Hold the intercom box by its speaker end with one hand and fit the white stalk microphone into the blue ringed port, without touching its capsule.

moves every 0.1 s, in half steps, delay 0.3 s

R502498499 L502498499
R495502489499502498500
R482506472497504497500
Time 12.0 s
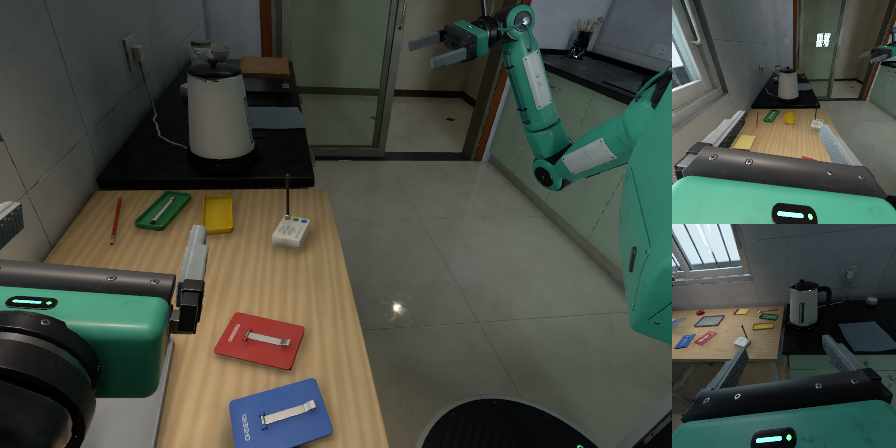C535 R552539475407531478474491596110e653599469 L463544307481513597596521516110e543581210

R465514450496508493500
R450518433492512488500
R440522422491514484500e443496504
R439526418491516484500e429498498
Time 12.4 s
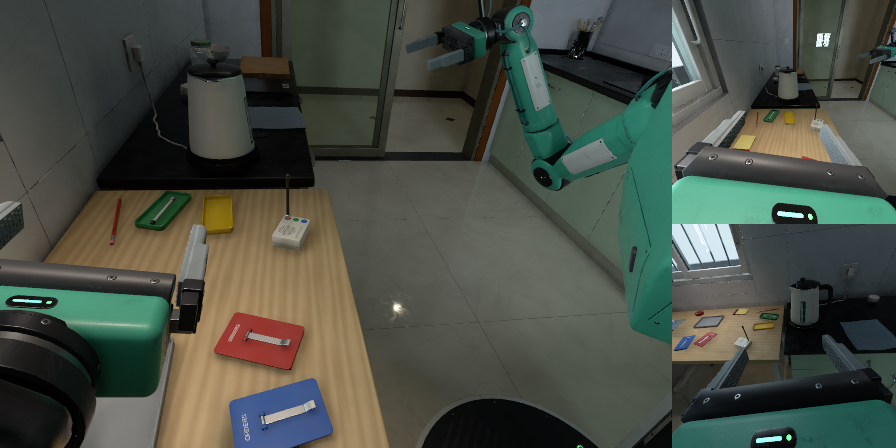C535 R549540471408533480476493597110e652599469 L463544307481513597596521516110e543581210

R438528416489520482500e414500491
R438528416488524481470e402498486
R438528416488526479500e390496478
R438532416487528477500e384496465
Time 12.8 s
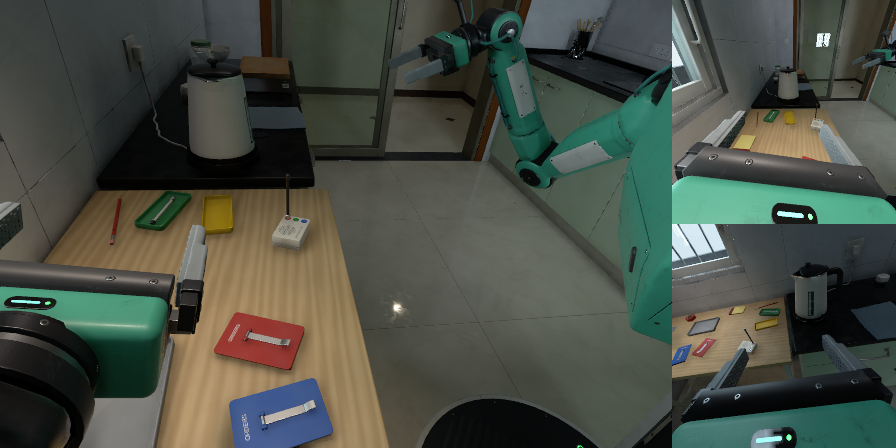C535 R536546455410542488487501599110e642598470 L463544307481513597596521516110e543581210

R439534418485532477500e383490461
R439534418485536477500e393466477
R442534421485540477500e402444493
R444536422485544477500e400430491
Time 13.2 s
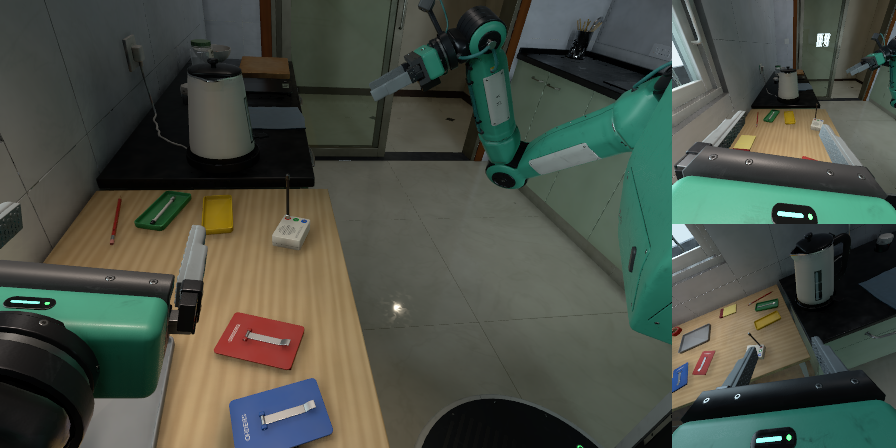C535 R522553438417555500508511599080e620598465 L463544307481513597596521516110e543581210

R447540424487550477500e396430478
R447542424487554477500e393428462
R447544426488558479500e393426447
R450544429490560480500e400414450
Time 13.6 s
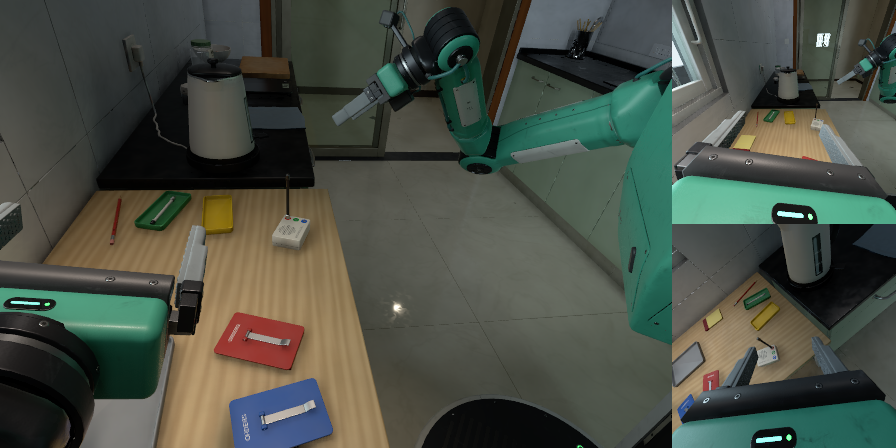C535 R509561421430569517540518590080e597588462 L463544307481513597596521516110e543581210

R458542435494560481500e409386458
R463542442498564484500e416372453
R467546449501566487500e424380437
R470548453503566489500e433404417
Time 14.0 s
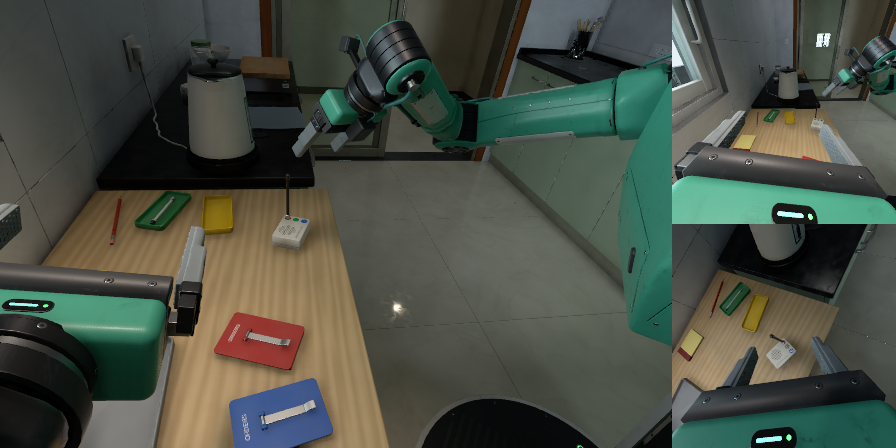C535 R497571406453580537576514564080e575571453 L462544307481513597596521516110e543581210

R473548458505564490500e441428403
R477552463510564491500e450446392
R483558471513558494500e460472391
R488562481513550496500e473500398
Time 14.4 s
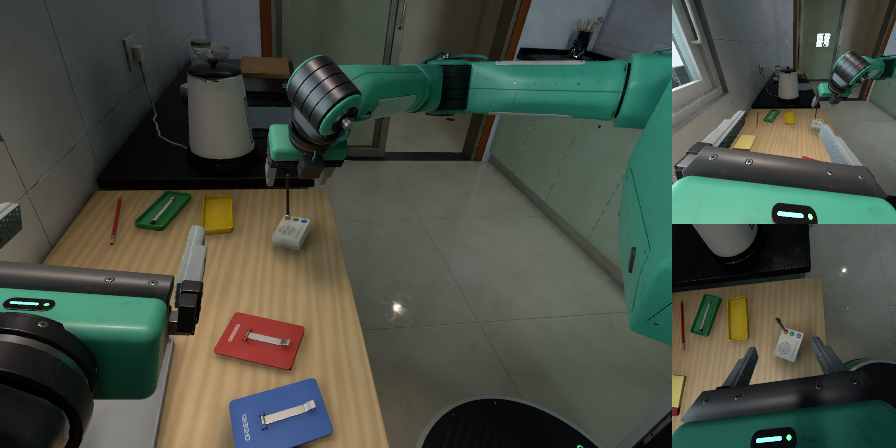C535 R490581395484583554598505521080e559547440 L463544307481513597596521516110e543581210

R493558491510534499500e485512425
R498550501e493506462
R501532504e499500488
R503512503
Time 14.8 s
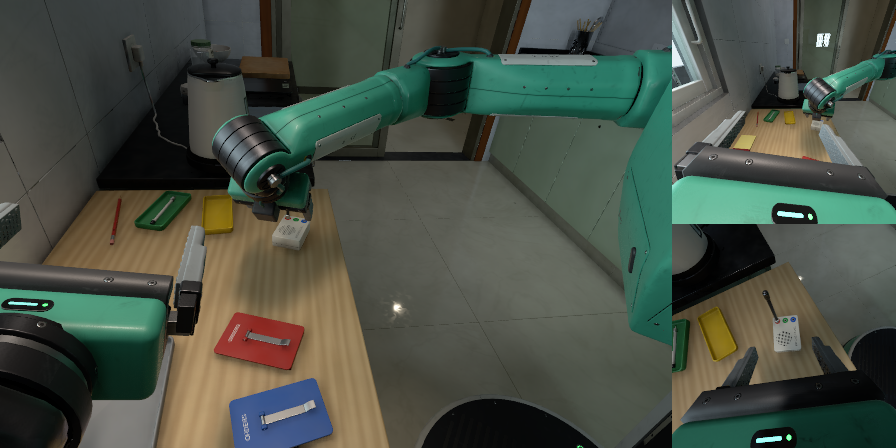C535 R485594390512577563598500481080e550541418 L463544307481513597596521516110e543581210

R502500501498500501500
hold
hold
hold
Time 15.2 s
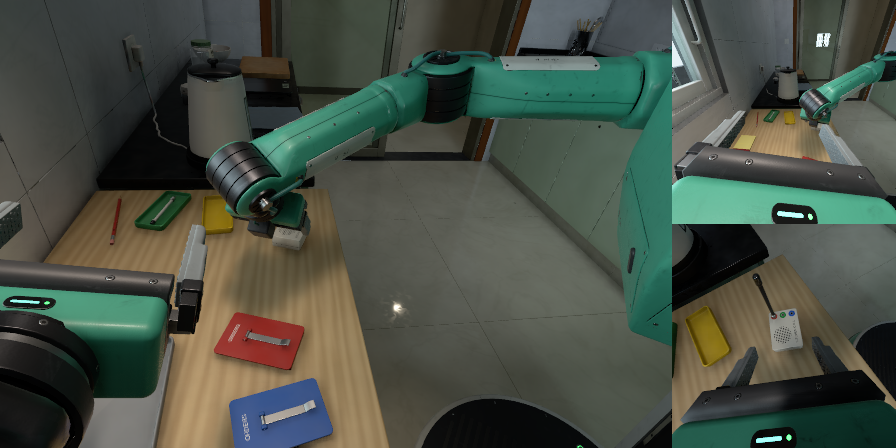C535 R485600390514576563598500478080e549541413 L463544307481513597596521516110e543581210

hold
hold
R504498501
R506496500
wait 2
R502498501
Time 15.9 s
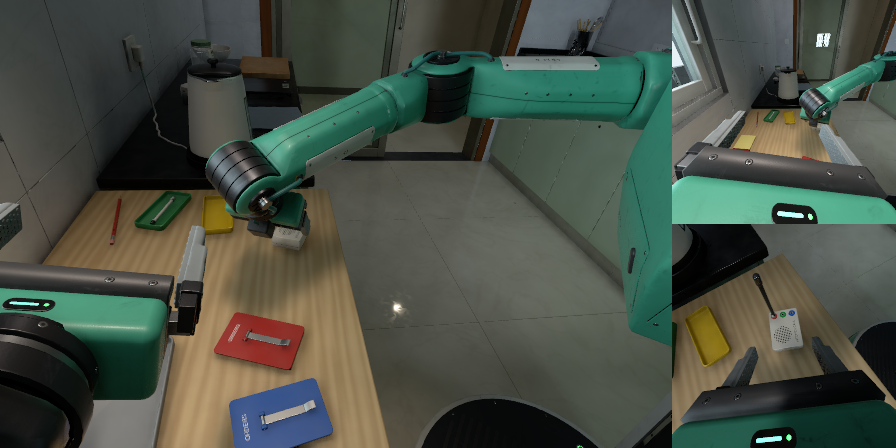C535 R485600390514577563598500478080e549541414 L463544307481513597596521516110e543581210

hold
R504504505
R507512509e500500500
R508524514e501498504
R509532518e502502506
R510532520e502510508
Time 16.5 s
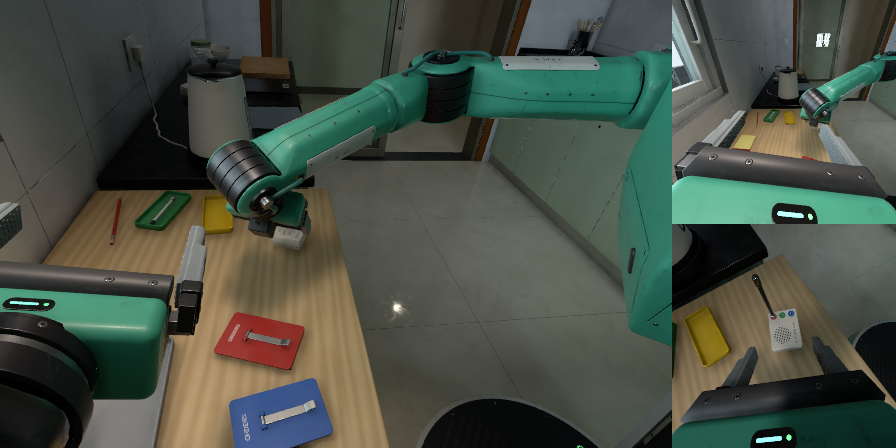C535 R485600391514577563598500478080e549541414 L463544307481513597596521516110e543581210

R510528520499498498500
R509524518
R506518515500500500500
R505508509
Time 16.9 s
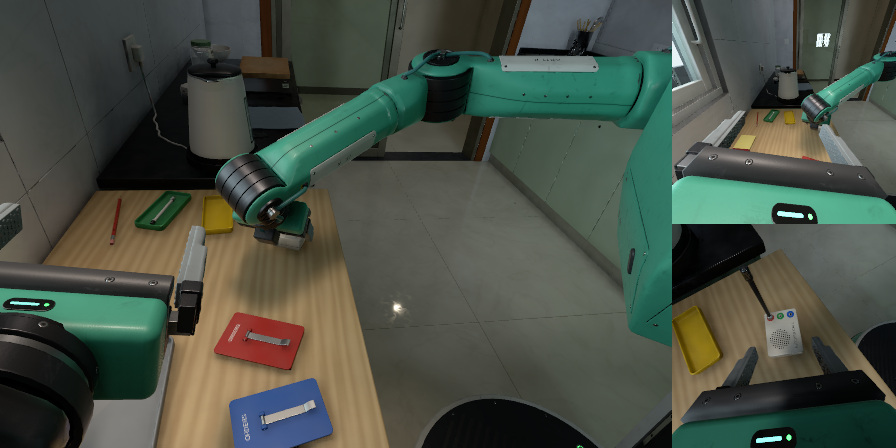C535 R487606394514577563598500478080e550542416 L463544307481513597596521516110e543581210

hold
hold
R502498499500500500460
R502498499500500500460
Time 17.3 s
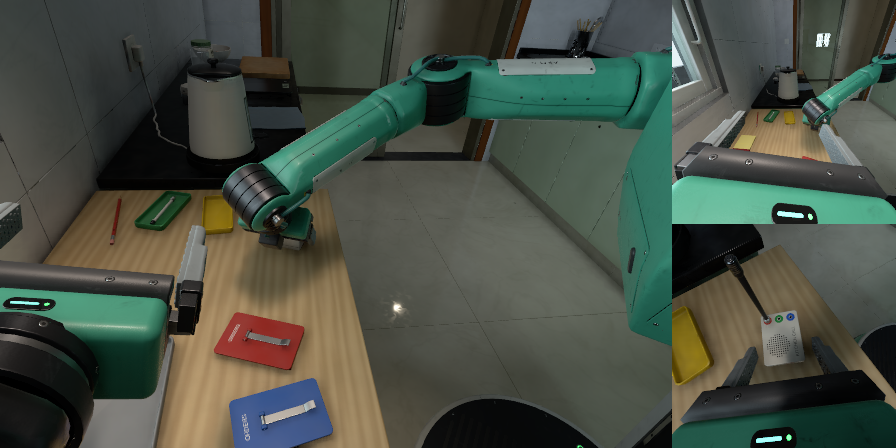C535 R488611397514576563598500478080e550544418 L463544307481513597596521516110e543581210

R502498501500500500460
R502498501500500500460
R502498501500500500490
R502498501501500502490
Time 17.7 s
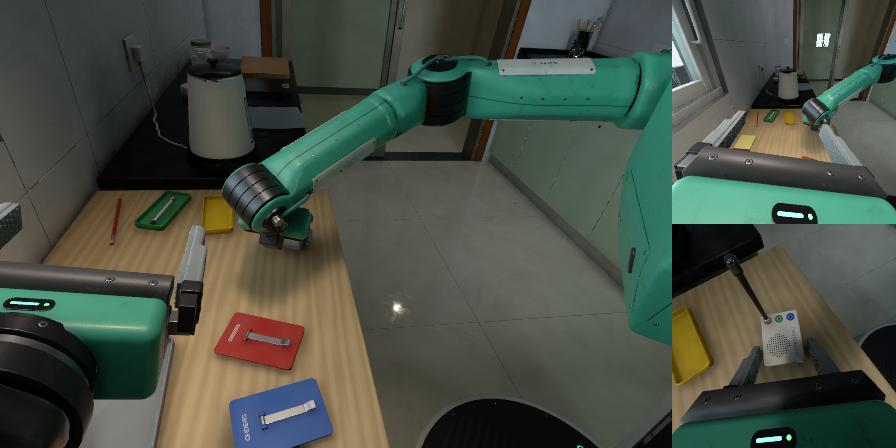C535 R488611397514576563598500478056e550544418 L463544307481513597596521516110e543581210

R502498501501500502490
hold
hold
hold
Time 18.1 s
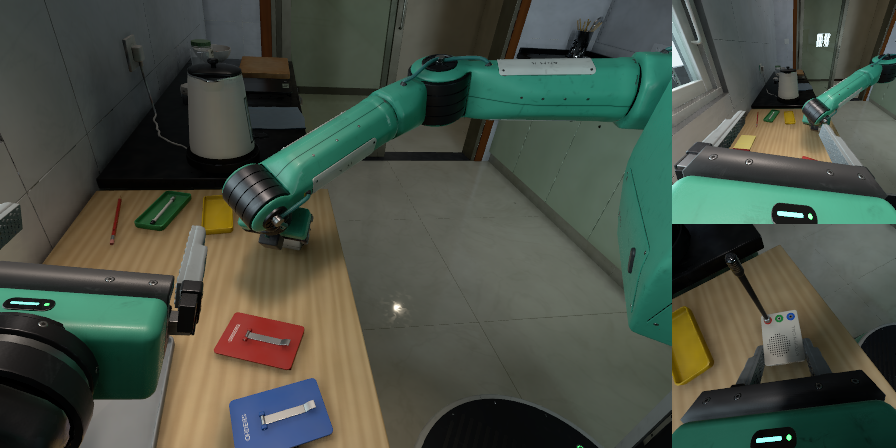C535 R488611397514576563598500478054e550544418 L463544307481513597596521516110e543581210

hold
R504498501500488500500 L495502520
R506498500500474500500 L483508542498500499500
R507498502500462500500 L471514567495500497500
R509498502500452500500 L463518581493502498500
R511498501500444500500 L460524593491502496500
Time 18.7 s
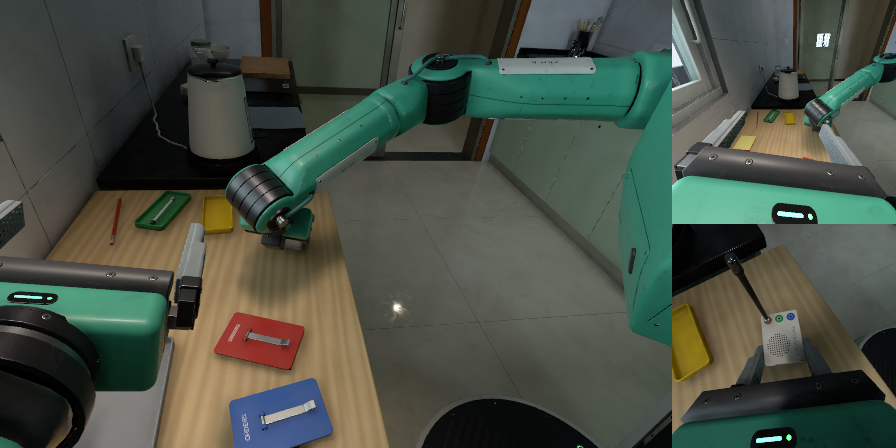C535 R488611397511576564599500484054e550543419 L461545309481513597596521516110e542581210

R511498503500440500500 L459524595491500496460
R511498503500438500500 L457526596491500496460
R509498504500438500500 L457528596488502495460
R510498505499436498500 L457530598488502493460
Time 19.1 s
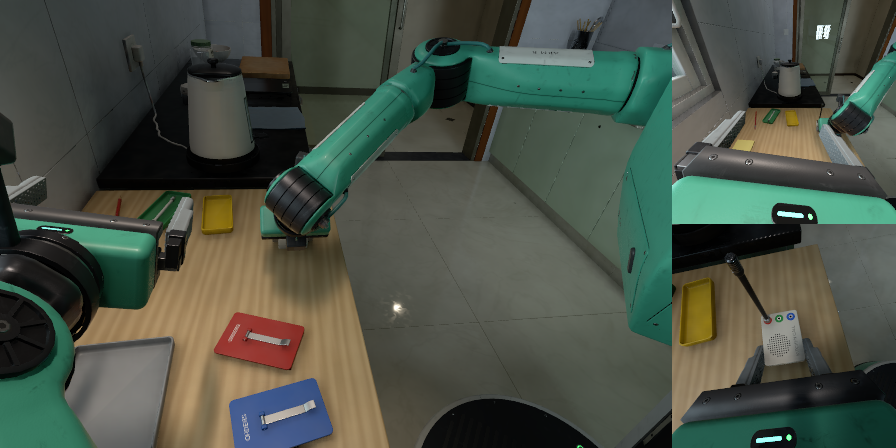C535 R489611397487576563598500521054e553539428 L453549327483519597597519514110e529574215

R509498508499436498500 L457532598486500494460
R509496508500436500500 L460534599486500494475
R508498506498438501500e535470557 L461534595486500494500
R506498507498438501500e540474559 L460538593484502494500
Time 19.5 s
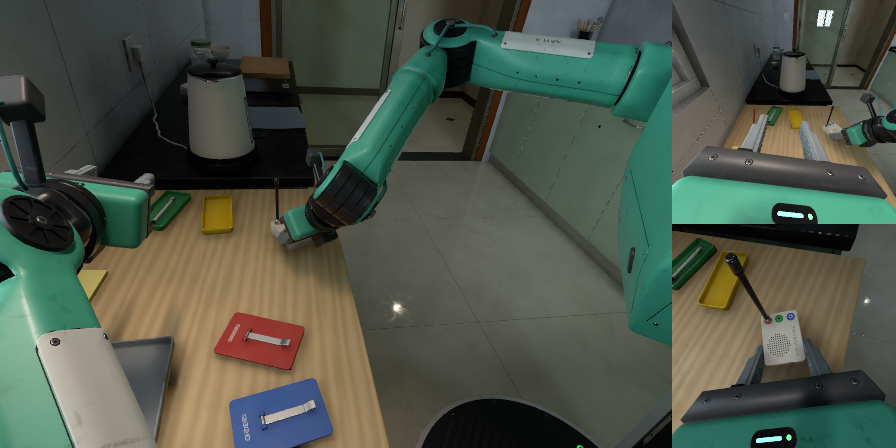C535 R491611398460576551578499562054e558532440 L443556347485528595598516511037e514575231

R507498509500436500500e544478560 L459542595481502493500
R505498511500436500500e546484558 L459546595479500492500
R505498509500436500500e547482553 L462548592479500492500
R505498509500436500500e545476547 L465552587479500492500
